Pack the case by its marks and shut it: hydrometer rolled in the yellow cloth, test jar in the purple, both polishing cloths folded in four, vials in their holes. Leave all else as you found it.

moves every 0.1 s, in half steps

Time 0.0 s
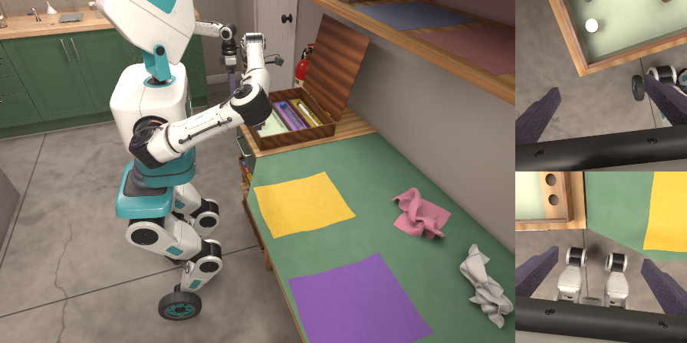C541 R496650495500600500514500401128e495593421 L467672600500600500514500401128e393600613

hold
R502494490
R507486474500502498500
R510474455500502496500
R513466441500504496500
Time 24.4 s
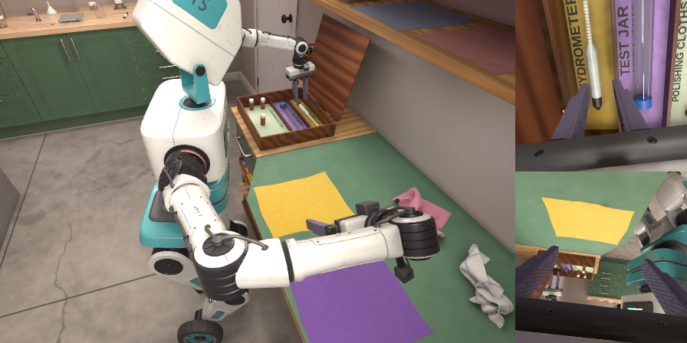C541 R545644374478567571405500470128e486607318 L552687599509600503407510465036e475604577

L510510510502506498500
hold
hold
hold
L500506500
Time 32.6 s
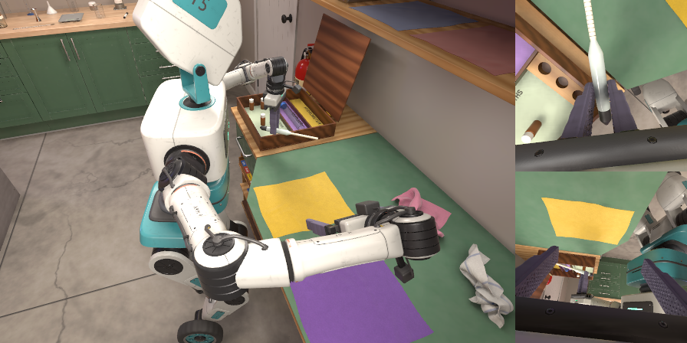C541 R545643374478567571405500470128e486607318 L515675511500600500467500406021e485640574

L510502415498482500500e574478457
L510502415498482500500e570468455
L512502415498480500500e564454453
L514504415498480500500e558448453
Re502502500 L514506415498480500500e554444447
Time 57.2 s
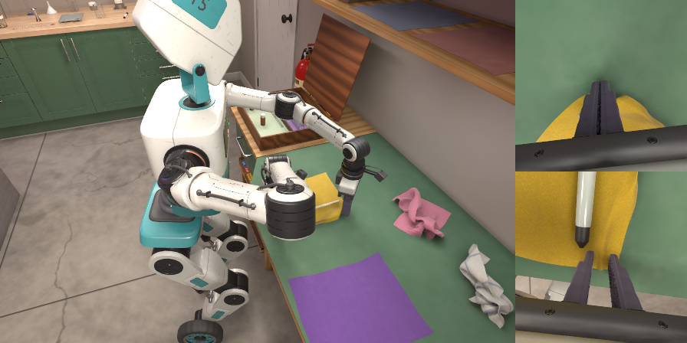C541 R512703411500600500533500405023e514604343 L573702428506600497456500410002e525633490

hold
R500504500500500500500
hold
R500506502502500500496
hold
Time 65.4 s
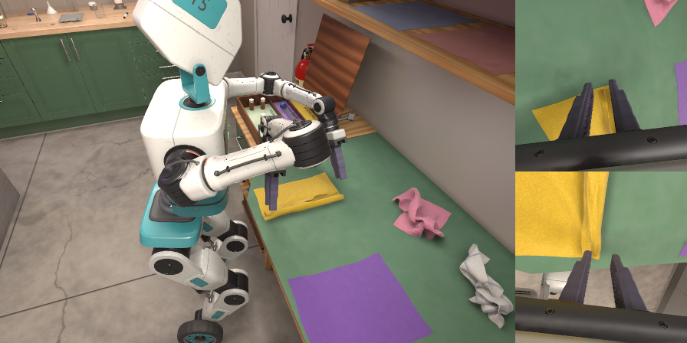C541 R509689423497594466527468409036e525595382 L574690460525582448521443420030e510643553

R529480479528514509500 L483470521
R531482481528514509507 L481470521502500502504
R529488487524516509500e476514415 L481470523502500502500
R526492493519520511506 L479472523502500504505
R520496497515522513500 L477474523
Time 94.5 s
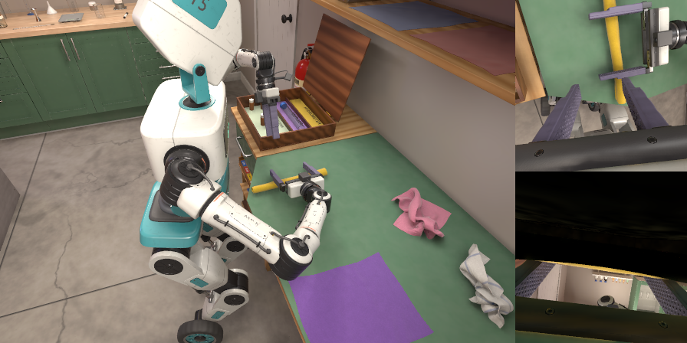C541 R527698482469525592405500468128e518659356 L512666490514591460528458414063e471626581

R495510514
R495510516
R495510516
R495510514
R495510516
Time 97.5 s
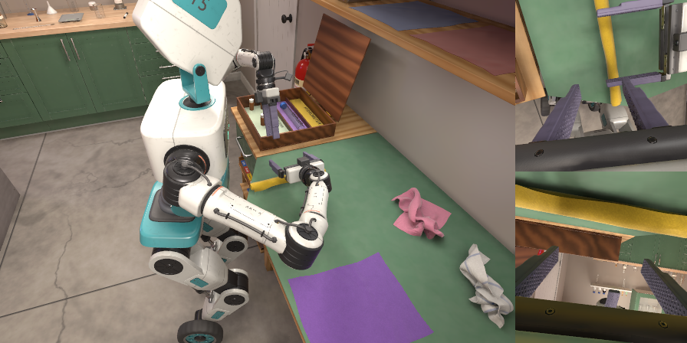C541 R527685481471537588405502468128e522642352 L513666490514591460528458414063e471626581

R522494415478498493500
R524496413478500493500
R522498413476500493500
R522498413476500491500
R524498411476500491500e472450465
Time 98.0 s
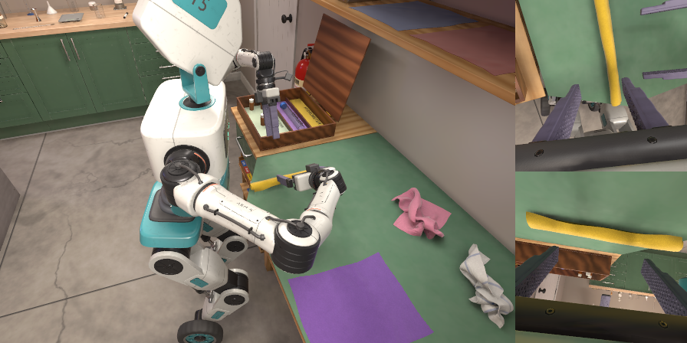C541 R533684459474555579405502468128e516626340 L513666490514591460528458414063e471627581

R524498411478500493500e470454467 L502506494502500502500
R524496413478500493500 L503512488506500502500
R524496411476500493500 L505516482510500504500
R524496411476500493500 L507520480512500503497
R524500411476498493500 L509522476514500503500
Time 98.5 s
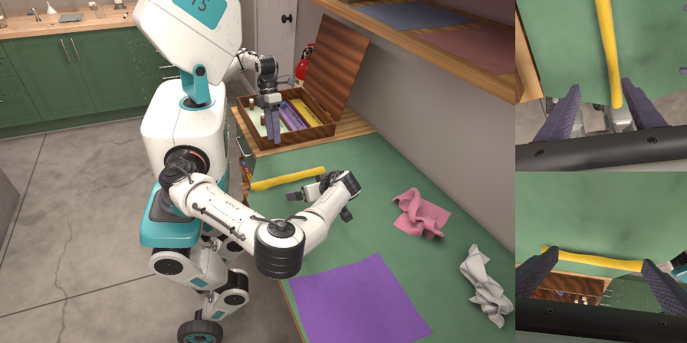C541 R540683432480574564405502468128e508616332 L514669487511593466529464411063e482627577

R524504411476500493500e477474485 L509524474514500505500
R526512413474500491500 L509524476514500505500
R524520415469500489500 L507524476514500503500
R522524415469500489500 L507524474514500503500
R522528415470500491500 L509524474514500505495
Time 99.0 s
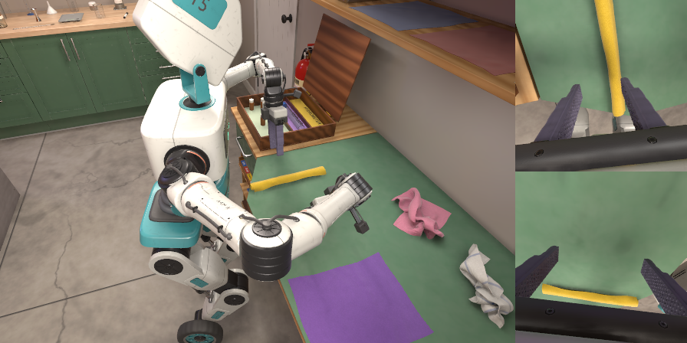C541 R547687408488589543405503468128e502611328 L516676480507598479530478407060e500628566

R524530415470500491500e494486498 L509522474514498505500
R524528415469500489500e494482500 L509522476514498503500
R524526415469502489500 L507524476514500503500
R522526417469502489500 L507524474512500503497
R521524425472500491500e496508494 L507520478512500503500
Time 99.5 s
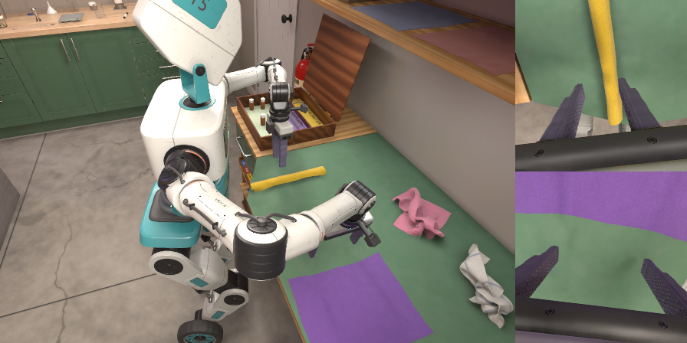C541 R553694385497599516405502468128e500608327 L518682473502600493532493406052e513628551

R517520439478500493500e498520492 L505516482510500504500
R514514453482500495500e498514494 L505512486508500502500
R508510466488500495500 L504508490504500502500
R503506484494500496500 L502504494
R502502496
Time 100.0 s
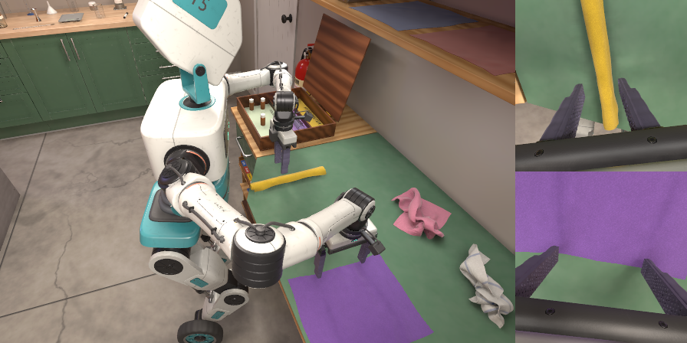C541 R557698373502600502405502468128e499611325 L519685469500600499532500405052e517628544

R502500500498500500500 L500500500500500500500
hold
L500502500
L498510498
L498518496
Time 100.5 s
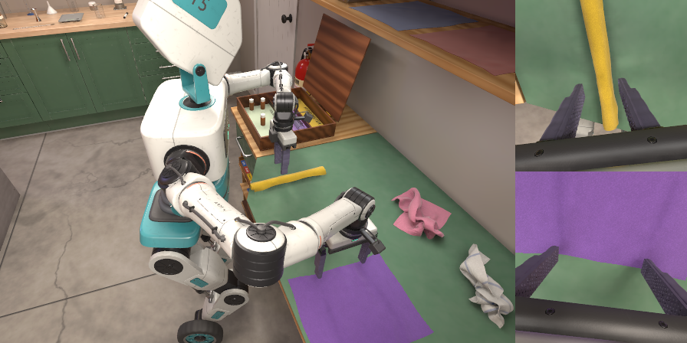C541 R557698373502600501405502468128e500611326 L519686469500600499532500405052e517629544

L496528494
L494536492502498500500
L496540492
L498542494
L498538498
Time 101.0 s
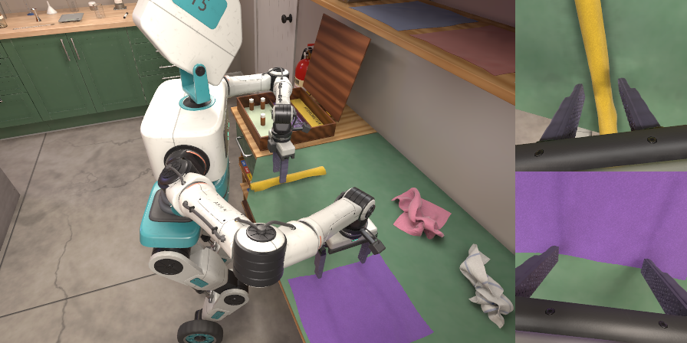C541 R557698373502600501405502468128e500611326 L518696467500600501533501406052e518634542

L498532500
L500524500
L500518500
L500510500
hold
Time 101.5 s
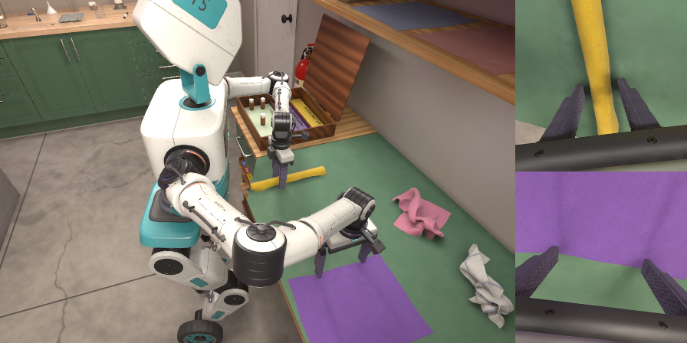C541 R557698373502600501405502468128e500611326 L518702467500600500533501406052e518638542

hold
L500500500500500500496
hold
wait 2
L500498500500500500496
hold
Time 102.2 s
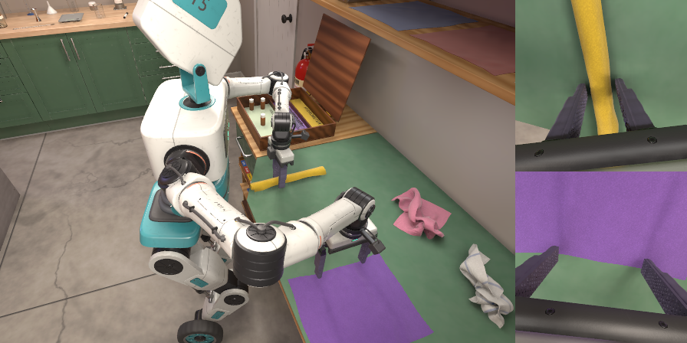C541 R557698373502600501405502468128e500611326 L518702467500600500533500406044e517638542

L500500500500500500496
hold
L500500500500500500496
hold
L500500500500500500496
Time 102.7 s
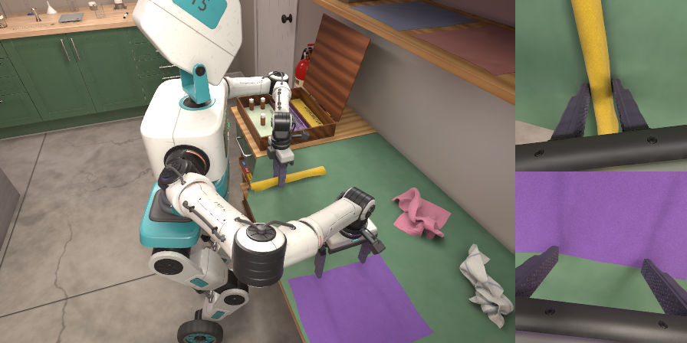C541 R557698373502600501405502468128e500611326 L518702467500600500533500406036e517638542

hold
L500500500500500500496
hold
L500500500500500500496
hold
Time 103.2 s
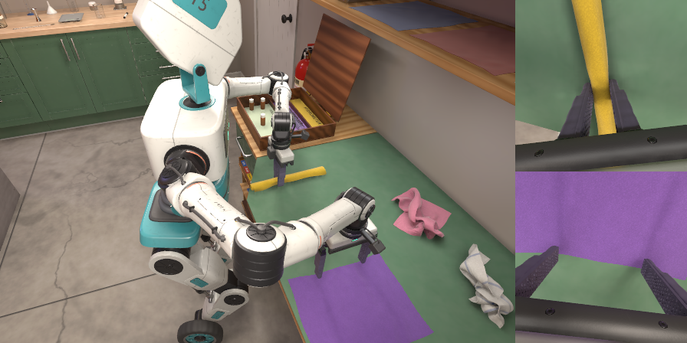C541 R557698373502600501405502468128e500611326 L518702467500600500533500406025e517638542

L500500500500500500496
hold
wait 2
L502484500
L502466502
L502450504e502466504
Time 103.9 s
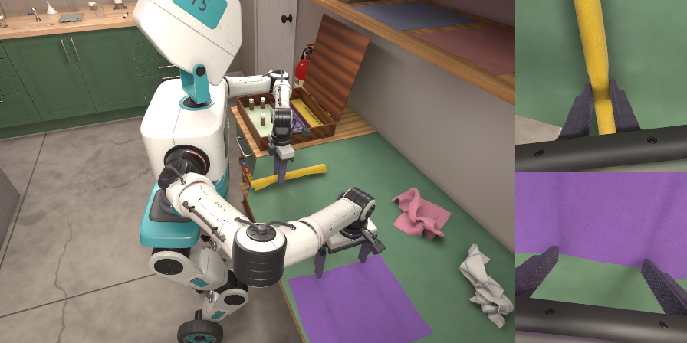C541 R557698373502600501405502468128e500611326 L518697467500600500533500406025e518636542

L506440510500504498500
L513444523500512498500
L516456537500520500500
L520466547500526502500
L524472553500530500500
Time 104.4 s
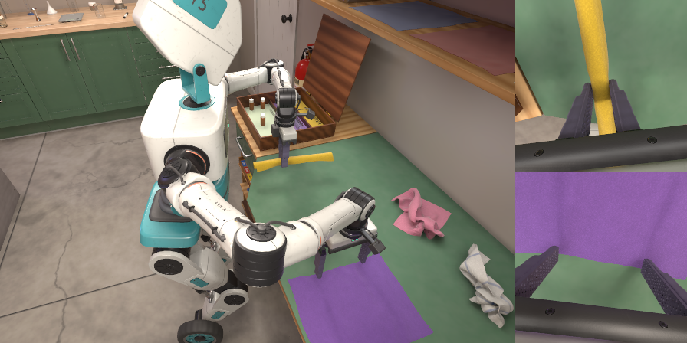C541 R557698373502600501405502468128e500611326 L523684476500600500517499401025e514628549

L529476557500532500500
L529476561502532500500
L529476561502532500500
L529476561500532500500
L527478563500532500500
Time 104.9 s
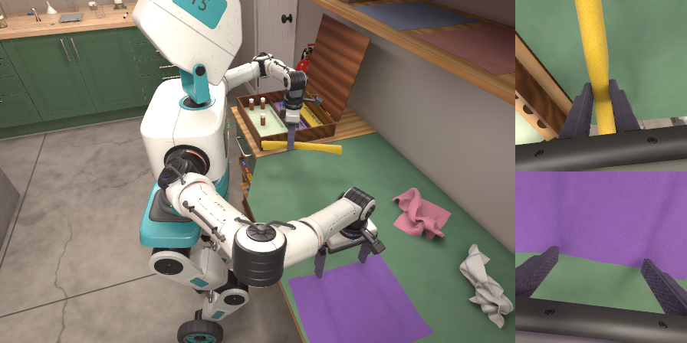C541 R557698373502600501405502468128e500611326 L530678493500600499486499401025e505626561

L527478563502532500500
L525480563502532500500
L523484565502532498500
L517488569502530498500
L513492571502528498500
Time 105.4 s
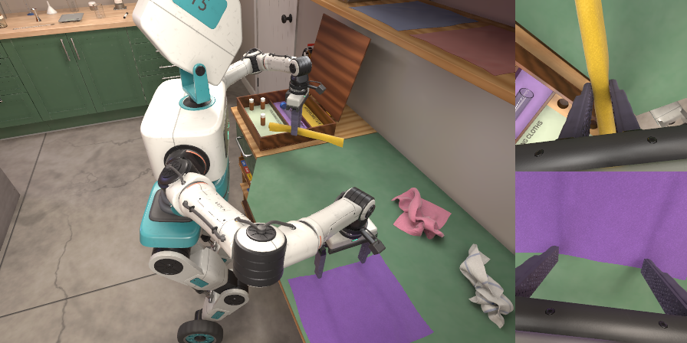C541 R557698373502600501405502468128e500611326 L536673511501600500458500409025e495626570

L513496573502526498500
L510500578502526498500e451494528
L508502578504526498500
L507500576504526498500
L508502578502528498500
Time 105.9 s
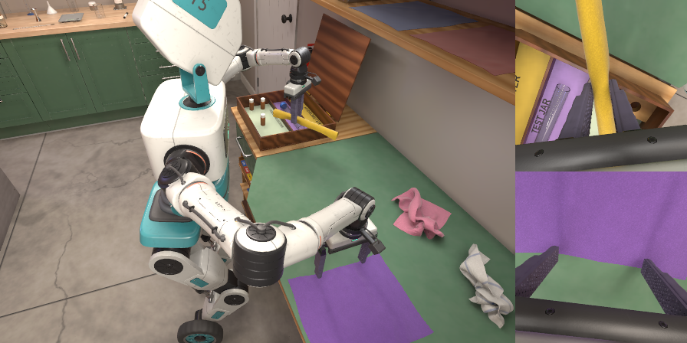C541 R557698373502600501405502468128e500611326 L538673530502600501439502421025e482626577

L508502578502528498500
L508500578502526498500
L508500578504526498500
L508502578504526498500
L507502576502526498500
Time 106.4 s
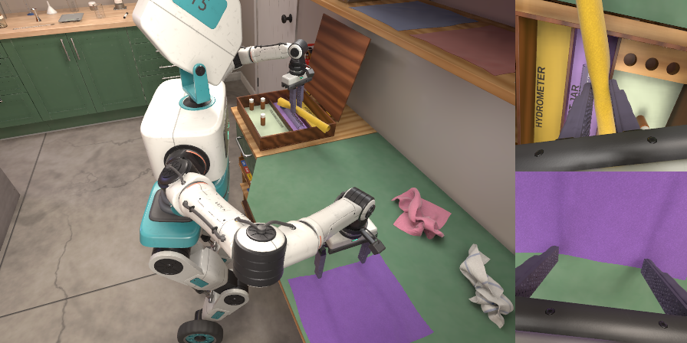C541 R557698373502600501405502468128e500611326 L540674554505600501420505441025e471626581

L507500576502526498500
L507500576504528498500
L511504576504528498500
L513506573502526498500
L517508571502518498500
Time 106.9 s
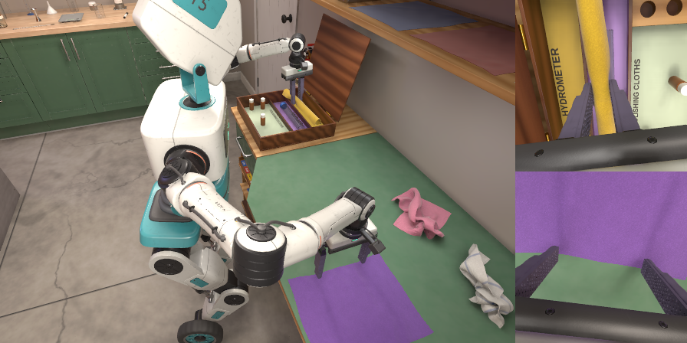C541 R557698373502600501405502468128e500611326 L543675575506600501408506462025e467627583

L523512571504510496500
L529518569504506496500
L531522565
L531520557502502496500e522498495
L526518547e520498495
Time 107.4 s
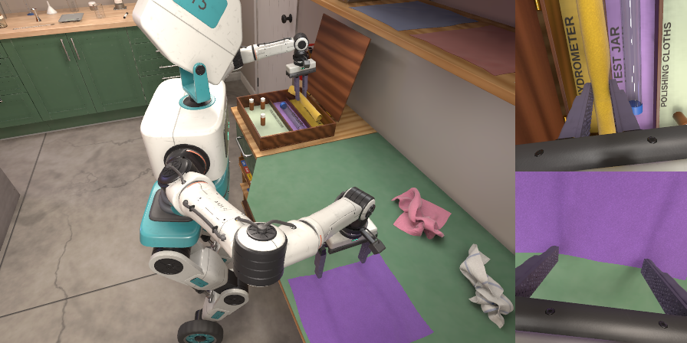C541 R557698373502600501405502468128e500610326 L551680592509600502406509466025e471627581

R498500500 L520512537e516498497
L515508525502500498500
L509502512
L502500504
hold
hold
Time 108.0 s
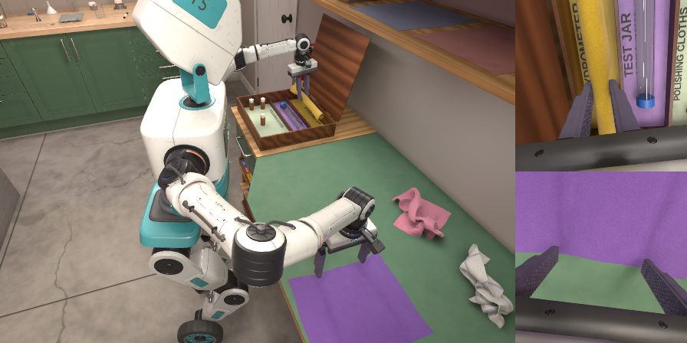C541 R557698373502600501405502468128e500611326 L553682597510599503406511466025e474627581

L502508500
L506518500
L508526500
L508530500
L510534500502502500500
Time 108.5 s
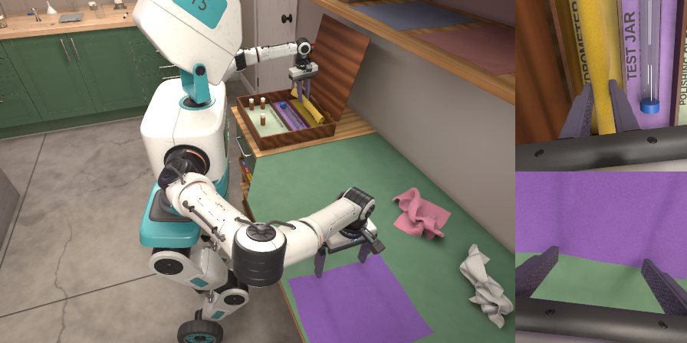C541 R557698373502600501405502468128e500611326 L555687597510599503406510466025e475629580

L510536500
L510538500
L506538500
L500534498
L496526498
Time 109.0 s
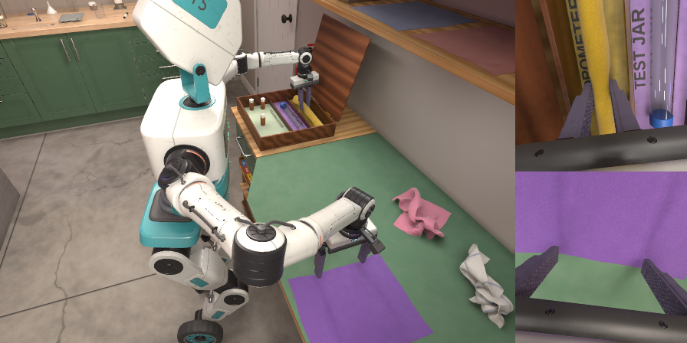C541 R557698373502600501405502468128e500611326 L557697597510599504406511467025e476631580

L494518498
L494512498
L494506498
hold
hold
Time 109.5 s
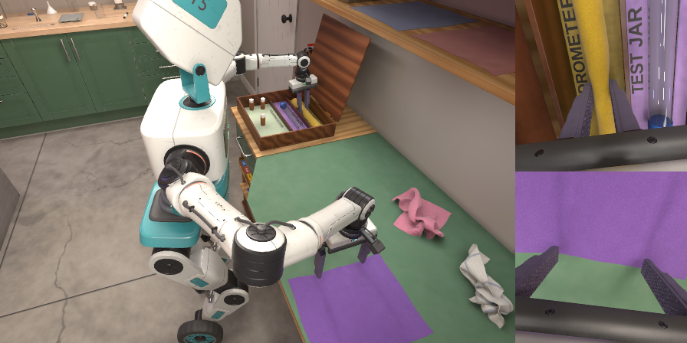C541 R557698373502600501405502468128e500611326 L555700596510599504406511467025e474632580

hold
L502500500
L502502500500500500510
L500502500500500500508
hold
hold
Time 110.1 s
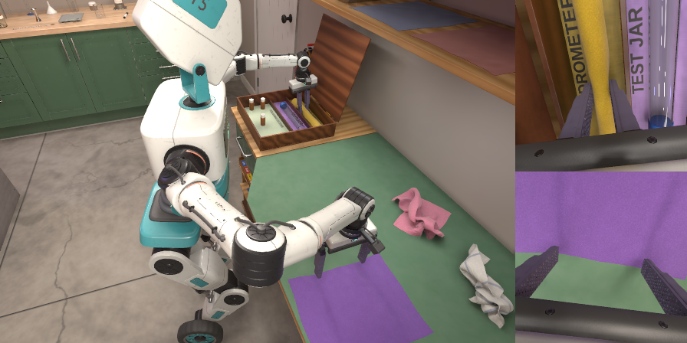C541 R557698373502600501405502468128e500611326 L555701596510599504406511467028e475632580

hold
hold
L500500500500500500509
hold
L500498500
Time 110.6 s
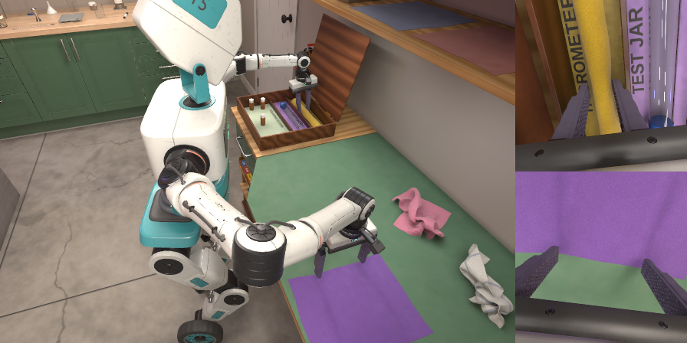C541 R557698373502600501405502468128e500611326 L555700596510599504406511467042e475632580

hold
hold
hold
hold
hold
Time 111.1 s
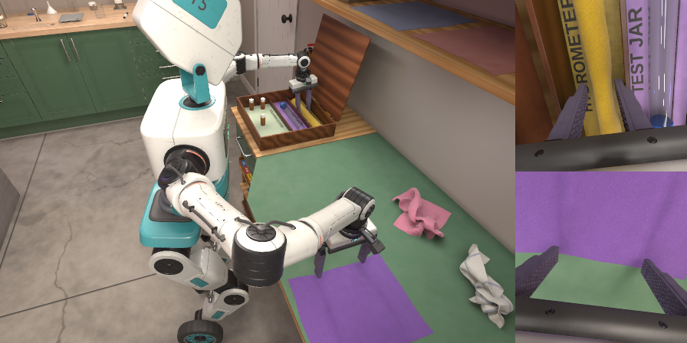C541 R557698373502600501405502468128e500611326 L555700596510599504406511467042e475632580

L500498500
L498486500
L498472500
L496460498
L494454496
